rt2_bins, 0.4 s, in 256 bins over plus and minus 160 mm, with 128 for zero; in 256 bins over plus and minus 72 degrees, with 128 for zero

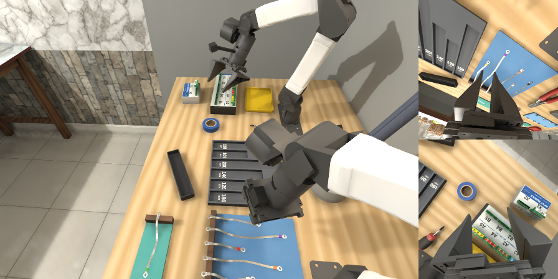R 339 -337 923, 43 28 -86, 73 -67 15, 75. L 174 131 893, 21 -11 -97, -31 94 -17, 21. Camera 288 394 1367, 8 -71 -70, -100 -9 -3

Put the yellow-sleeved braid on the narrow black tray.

0 128 128 128 128 128 128 0 136 128 109 143 117 97 184
